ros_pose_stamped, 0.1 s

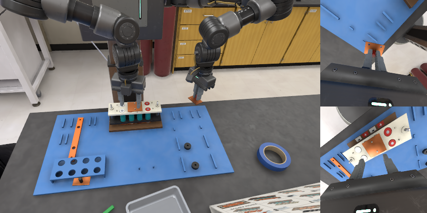R 431 11 135, 0 0 -100, 30 95 0, 53. L 378 297 102, 0 0 -100, -91 -42 0, 10. Base. Camera 1005 12 662, -71 14 -69, 15 99 5
right_pose: {position: {x: 0.4305, y: 0.0113, z: 0.1347}, orientation: {x: -0.150, y: -0.989, z: -0.002, w: 0.002}}
right_gripper: {position: 0.0533}
left_pose: {position: {x: 0.3775, y: 0.2972, z: 0.1017}, orientation: {x: 0.841, y: -0.541, z: 0.001, w: 0.000}}
left_gripper: {position: 0.0099}
base: {forward: 0.0000, left: 0.0000, turn_left: 0.000}

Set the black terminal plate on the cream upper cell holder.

right_pose: {position: {x: 0.4663, y: -0.0158, z: 0.1252}, orientation: {x: -0.352, y: -0.936, z: -0.002, w: 0.002}}
right_gripper: {position: 0.0313}
left_pose: {position: {x: 0.3846, y: 0.2605, z: 0.1170}, orientation: {x: 0.941, y: -0.339, z: -0.001, w: 0.001}}
left_gripper: {position: 0.0002}
base: {forward: -0.0001, left: 0.0000, turn_left: 0.000}
